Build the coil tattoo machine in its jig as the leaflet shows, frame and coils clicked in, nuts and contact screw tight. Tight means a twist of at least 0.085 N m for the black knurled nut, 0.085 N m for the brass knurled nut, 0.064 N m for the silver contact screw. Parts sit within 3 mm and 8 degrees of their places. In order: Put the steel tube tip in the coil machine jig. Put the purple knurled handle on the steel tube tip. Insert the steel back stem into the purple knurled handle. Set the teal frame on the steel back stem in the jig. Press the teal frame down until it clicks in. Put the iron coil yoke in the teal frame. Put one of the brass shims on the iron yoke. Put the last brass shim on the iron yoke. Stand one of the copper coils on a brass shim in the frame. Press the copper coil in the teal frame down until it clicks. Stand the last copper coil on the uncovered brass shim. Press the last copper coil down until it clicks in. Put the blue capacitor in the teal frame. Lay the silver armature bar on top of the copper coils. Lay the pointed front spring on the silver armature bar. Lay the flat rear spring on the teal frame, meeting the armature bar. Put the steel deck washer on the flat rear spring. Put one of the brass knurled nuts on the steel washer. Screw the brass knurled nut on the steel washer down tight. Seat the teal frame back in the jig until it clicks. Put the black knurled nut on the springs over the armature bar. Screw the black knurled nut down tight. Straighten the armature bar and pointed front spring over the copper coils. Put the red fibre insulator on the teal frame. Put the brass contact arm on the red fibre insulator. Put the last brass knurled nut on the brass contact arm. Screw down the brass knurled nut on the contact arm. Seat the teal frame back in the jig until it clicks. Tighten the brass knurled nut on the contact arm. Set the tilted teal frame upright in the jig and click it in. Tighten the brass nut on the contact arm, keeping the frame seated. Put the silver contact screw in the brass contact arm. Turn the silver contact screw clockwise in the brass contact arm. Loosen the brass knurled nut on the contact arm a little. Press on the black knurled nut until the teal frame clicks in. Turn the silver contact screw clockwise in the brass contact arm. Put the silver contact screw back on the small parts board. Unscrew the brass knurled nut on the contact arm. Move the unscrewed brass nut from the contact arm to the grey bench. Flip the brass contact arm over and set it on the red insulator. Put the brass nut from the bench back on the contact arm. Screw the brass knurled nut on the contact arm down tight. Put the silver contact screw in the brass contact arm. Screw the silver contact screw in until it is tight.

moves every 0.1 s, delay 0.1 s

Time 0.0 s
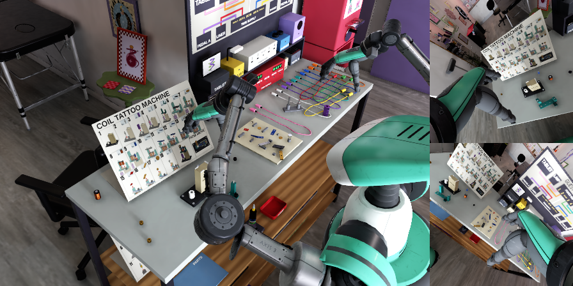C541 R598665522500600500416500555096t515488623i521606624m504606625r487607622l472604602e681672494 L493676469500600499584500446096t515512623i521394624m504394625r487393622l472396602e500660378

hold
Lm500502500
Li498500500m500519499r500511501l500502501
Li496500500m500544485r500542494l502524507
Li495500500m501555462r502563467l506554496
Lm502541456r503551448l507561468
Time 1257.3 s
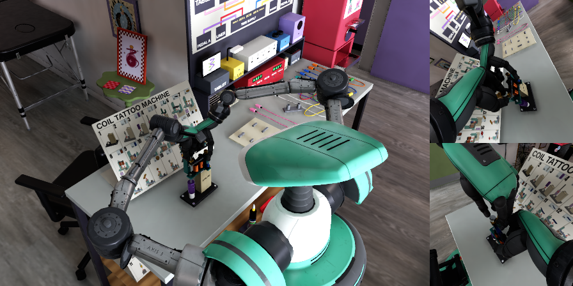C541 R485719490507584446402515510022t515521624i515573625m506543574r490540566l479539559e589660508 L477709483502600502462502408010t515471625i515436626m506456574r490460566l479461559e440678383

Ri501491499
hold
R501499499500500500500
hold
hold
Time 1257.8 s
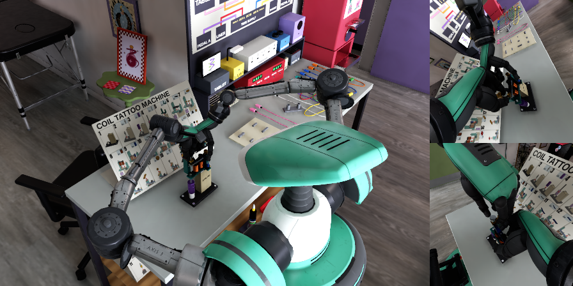C541 R485719490507584446402514510022t515521624i515573626m506543574r490540566l479539559e589660508 L477709483502600502462502408010t515471625i515436626m506456574r490460566l479461559e440678383

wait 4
R502500498499499500500
hold
R503501498
hold
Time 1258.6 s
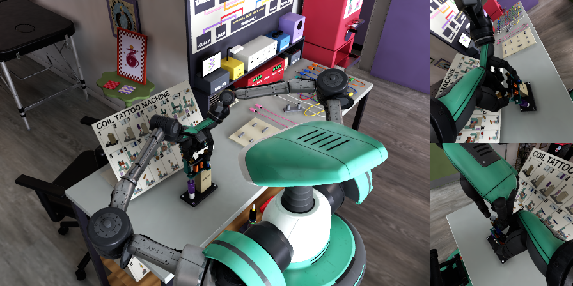C541 R485719490507584446402514510022t515521624i515572626m506543574r490540566l479539559e589661508 L477709483502600502462502408010t515471625i515436626m506456574r490460566l479461559e440678383

hold
R503500498
Ri502492498
R504501497
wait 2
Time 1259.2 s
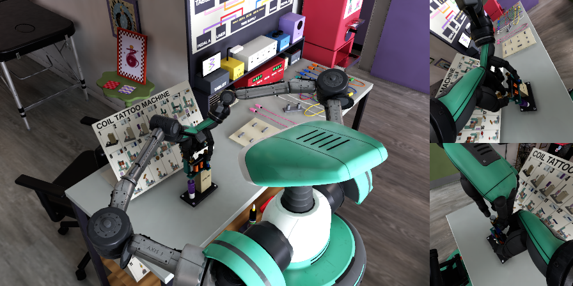C541 R485719490507584446402514510022t515521624i515573625m506543574r490540566l479539559e589661508 L477709483502600502462502408010t515471625i515436626m506456574r490460566l479461559e440678383

Ri501490499
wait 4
Ri502489498
R504500497
hold
hold
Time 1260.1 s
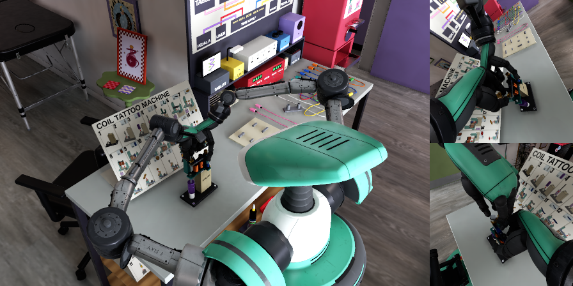C541 R486719490507584446402514510022t515521624i516572625m506543574r490540566l479539559e589661508 L477709483502600502462502408010t515471625i515436626m506456574r490460566l479461559e440678383

hold
hold
Ri501490498
R503501497
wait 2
R502500499i501490499
R501500499
R500500500
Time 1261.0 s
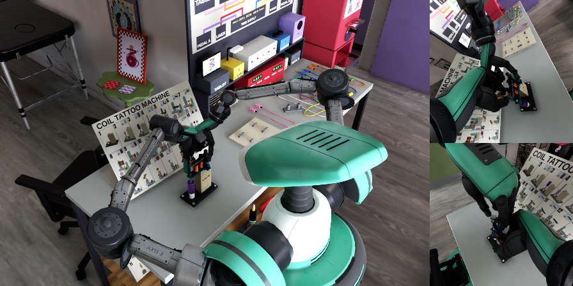C541 R486719490507584446401514510022t515521624i515572625m506543574r490540566l479539559e589661508 L477709483502600502462502408010t515471625i515436626m506456574r490460566l479461559e440678383

R500500501
R499499501i500491498
R499499501
R498499502i500494499
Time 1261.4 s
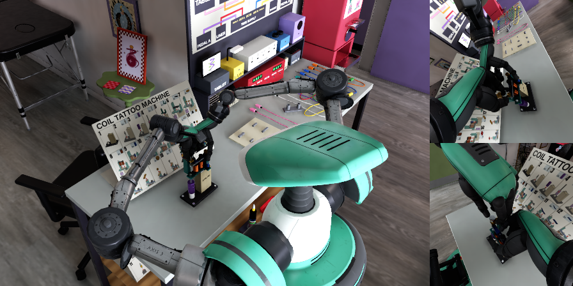C541 R485719490507584446402514510020t515521624i515568625m506543574r490540566l479539559e588661508 L477709483502600502462502408010t515471625i515436626m506456574r490460566l479461559e440678383

R498499502i501497499
Ri500499500
Ri500501500
Ri500505501
Ri500506501
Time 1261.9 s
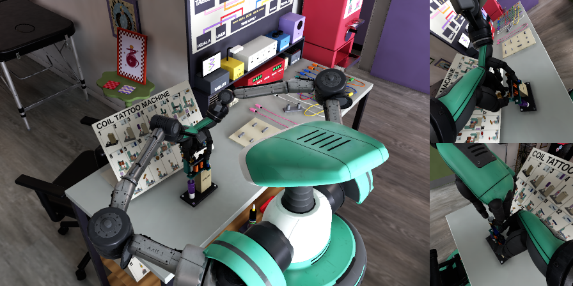C541 R484719491507584446402515509018t515521624i515565624m506543574r490540566l479539559e587661508 L477709483502600502462502408010t515471625i515436626m506456574r490460566l479461559e440678383

Ri500506501
R502498504t500503500i500499500
R505494510501501500500t500509498i500491498m500500499r500500499l500500499
R506493512501503500500t500503500i500498500m500501500r500500501l500499500
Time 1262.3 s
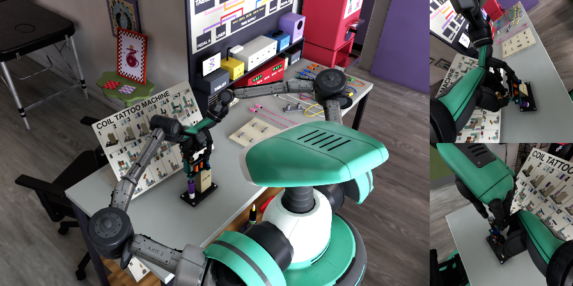C541 R484719491507584446402515509021t515522624i516571625m506543574r490540566l479539559e588661508 L477709483502600502462502408010t515471625i515436626m506456574r490460566l479461559e440678383

R505495508502506501500t501509498i501492498m500500499r500501499l500500499
R504499503502507502500t500497501i499504501m500500501r500500501l500500501
R503500501502508502500t500497501
R503501501502508501500
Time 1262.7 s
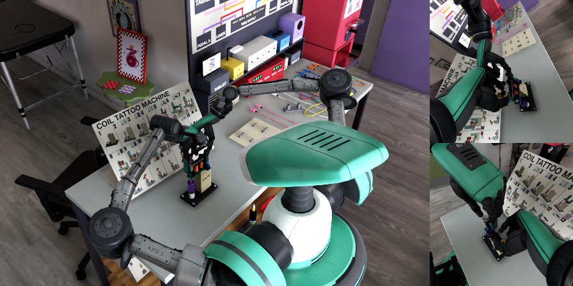C541 R486717495502585447402513516010t516529623i516564624m506543573r490540565l479539559e592660508 L477709483502600502462502408010t515471625i515436626m506456574r490460566l479461559e440678383

R503501501503508501500
R502501501503508502500
R502501501502508502500
R503501501502508502500
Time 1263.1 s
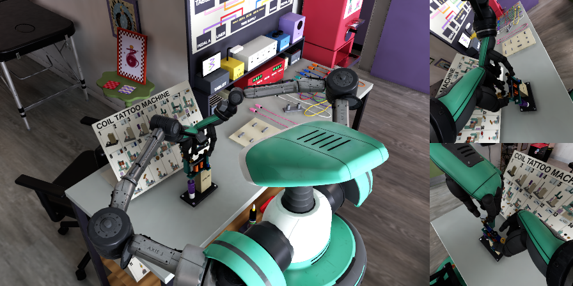C541 R487718496495587450404510528017t515525624i515569625m506544574r490540566l479539560e596659506 L477709483502600502462502408010t515471625i515436626m506456574r490460566l479461559e440678383

R503501501502508501500
R503501501503508501500
R503501501503508502500
R503501501503508502500
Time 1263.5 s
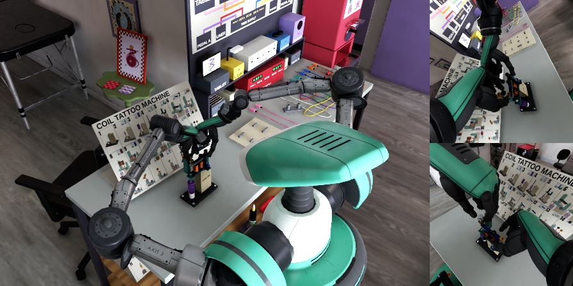C541 R488718496487588454408507538017t515524624i515569625m506544574r490540566l479539560e599657505 L477709483502600502462502408010t515471625i515436626m506456574r490460566l479461559e440678383

R503501501502508502500
R502501501502508501500
R502501501502508501500
R502501501503508502500
